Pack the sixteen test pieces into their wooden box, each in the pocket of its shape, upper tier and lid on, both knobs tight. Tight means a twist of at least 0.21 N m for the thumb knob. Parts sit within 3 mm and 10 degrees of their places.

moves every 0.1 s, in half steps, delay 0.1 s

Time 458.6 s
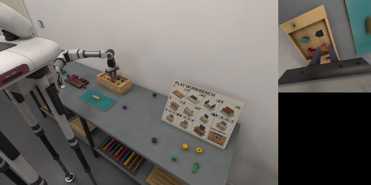C538 R440681534501600501425501434026e349622528

R537500412500580500500
R539500405500586500500
R541500403500588500500e557508502
R541500403500588500500e560508501
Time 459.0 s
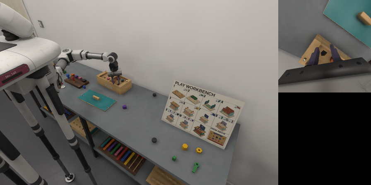C538 R448681515501600501401501488036e357622529

R539500405500586502500e566510498
R539500405500586502500e567506497
R541502405500588500500
R541512405498588500500
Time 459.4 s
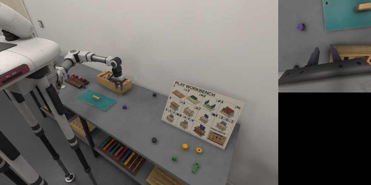C538 R457681494500600501414500552036e371624528

R538526407498584500500
R534548416500576500500
R529566429500566500500
R521570450500546498500
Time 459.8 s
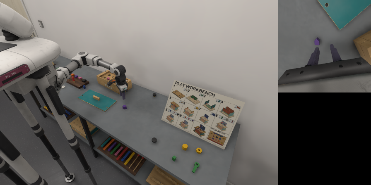C538 R466691473500600501465499594036e391629524

R514566469500528498500
R506554483498514500500
R501540494
R500522500
